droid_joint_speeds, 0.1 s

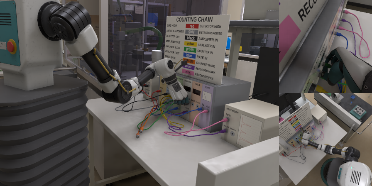R joints 33 6 73 -18 -89 126, 593 -356 891, 60 12 -79, -39 -82 -42, 1, tips 17 36 105, 18 58 108, 6 45 63, -10 43 56, -22 42 51. Torso joints 380. Base. Camera -535 -775 1266, 82 50 -27, 52 -85 3

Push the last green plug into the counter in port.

[0.06, 0.00, -0.11, 0.00, 0.05, 0.01, 1.00, 0.000, 0.000, 0.000, 0.000, 0.000, 0.000, 0.000, 0.000, 0.000, 0.000, 0.000, 0.000, 0.000, 0.000, 0.000, 0.000, 0.000, 0.000, 0.00]
